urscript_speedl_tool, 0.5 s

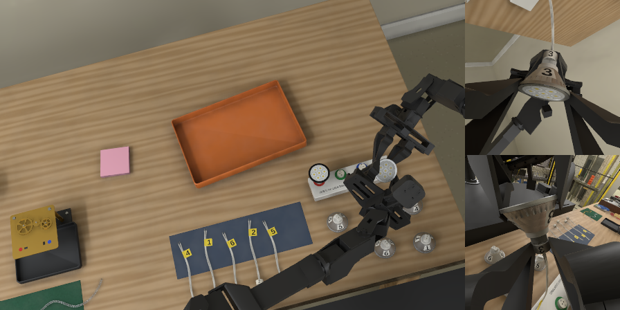R 158 1251 557, -60 31 -73, -76 -51 41, 16. L 168 1212 527, 33 40 86, -68 -53 51, 48. Camera 1427, -11 90 43, 99 13 0

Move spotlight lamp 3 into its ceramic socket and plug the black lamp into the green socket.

speedl(in_tool([0.000, 0.001, 0.000, 0.00, 0.00, 0.00]), a=5) # right
rq_move(126) # right
speedl(in_tool([0.001, 0.004, 0.002, 0.00, 0.00, 0.00]), a=5) # left
rq_move(107) # left
